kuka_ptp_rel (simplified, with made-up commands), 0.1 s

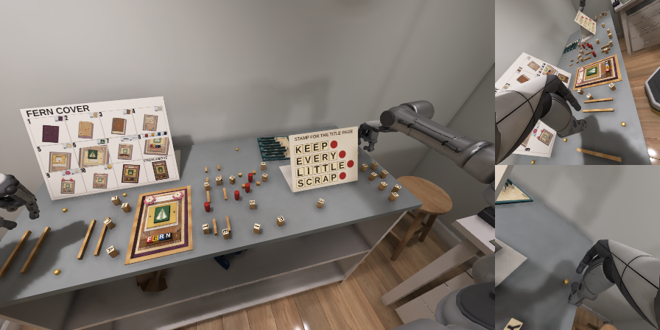R joints 39 75 -37 72 80 -49 2, 688 -651 42, 1 0 -100, 100 1 1, 10, tips 17 32 122, 18 70 123, 7 47 80, -11 43 71. L joints 88 105 -93 120 127 -47 -43, 500 419 153, 0 0 -100, -50 87 0, 11, tips 15 -31 134, 17 -69 136, 7 -47 80, -11 -44 71. Torso joints 654. Base. Head -13 41. Camera 136 -20 540, 73 -17 -66, -23 -97 0

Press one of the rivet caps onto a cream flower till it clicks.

R: PTP_REL {A1 -0.67, A2 -0.49, A3 -0.23, A4 0.45, A5 -0.92, A6 0.82, A7 0.85}
R: GRIP(10.2)
L: GRIP(10.9)
